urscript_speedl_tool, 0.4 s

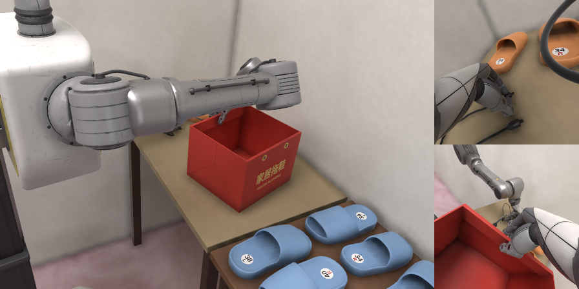R 62 657 1164, 1 100 1, -76 0 65, 7, tips 16 38 134, 26 61 136, 6 62 135, -12 58 132. L -87 836 1375, 18 98 -7, -37 0 -93, 0, tips 18 -38 122, 19 -63 124, 7 -47 80, -11 -43 71. Base. Camera 1619, 5 55 84, 100 -9 0

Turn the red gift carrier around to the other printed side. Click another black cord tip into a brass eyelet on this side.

speedl(in_tool([0.049, -0.010, 0.000, 0.00, 0.02, -0.43]), a=5) # right
rq_move(255) # right
set_thumb([0.004, 0.039, -0.015]) # right
set_index([-0.004, -0.011, -0.007]) # right
set_middle([0.000, -0.012, -0.004]) # right
set_ring([-0.001, -0.004, -0.001]) # right
speedl(in_tool([0.010, 0.001, -0.033, 0.00, 0.00, 0.00]), a=5) # left
rq_move(254) # left
set_thumb([0.004, -0.029, -0.013]) # left
set_index([0.007, 0.028, -0.016]) # left
set_middle([0.000, 0.000, -0.009]) # left
set_ring([0.000, 0.000, -0.010]) # left
set_base([0.000, 0.000, 0.000])
